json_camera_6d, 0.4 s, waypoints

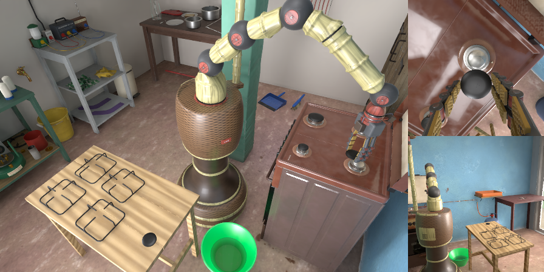R 635 66 1048, 4 75 66, 19 64 -75, 60. Base. Camera 1658, -4 -75 -66
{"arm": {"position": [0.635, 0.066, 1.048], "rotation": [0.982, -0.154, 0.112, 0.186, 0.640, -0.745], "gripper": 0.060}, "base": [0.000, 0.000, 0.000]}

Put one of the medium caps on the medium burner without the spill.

{"arm": {"position": [0.657, 0.076, 1.061], "rotation": [0.982, -0.153, 0.113, 0.186, 0.641, -0.745], "gripper": 0.055}, "base": [0.000, 0.000, 0.000]}
